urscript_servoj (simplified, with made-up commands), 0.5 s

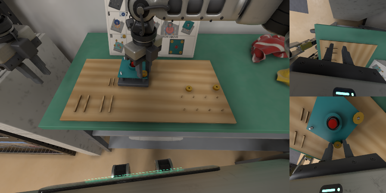R joints 95 21 -95 96 -86 86 -143, 429 -39 79, 0 0 -100, 61 -79 0, 31. L joints 104 64 -97 113 98 -93 125, 398 276 127, 0 0 -100, 97 -25 0, 28. Torso joints 380. Base. Head -6 56. Camera 111 -8 391, 56 -6 -83, -11 -99 0
right: servoj([1.6569, 0.3704, -1.6639, 1.6799, -1.4979, 1.4969, -2.4955])
right: rq_move(182)
left: servoj([1.8203, 1.1169, -1.6949, 1.9775, 1.7096, -1.6182, 2.1770])
left: rq_move(191)
set_torso([0.380])
set_base([0.000, 0.000, 0.0000])
set_head([-0.1064, 0.9770])

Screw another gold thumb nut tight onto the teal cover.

right: servoj([1.6645, 0.3695, -1.6732, 1.6805, -1.4920, 1.4892, -2.3046])
right: rq_move(254)
left: rq_move(192)
set_base([0.000, 0.000, -0.0003])
